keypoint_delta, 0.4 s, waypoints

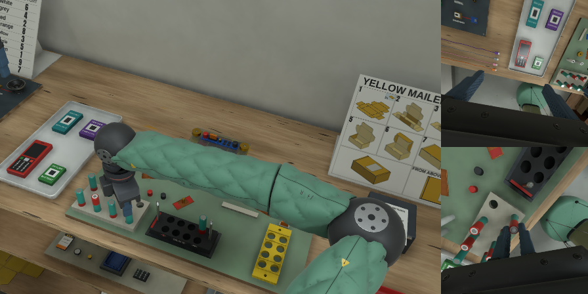R -168 805 621, 0 100 0, 46 0 -89, 16. L -515 577 842, 0 100 0, 94 0 -33, 110. Camera 1689, 5 69 72, 100 -7 0

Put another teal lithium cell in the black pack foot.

R518425498505500486491500514 L500500499
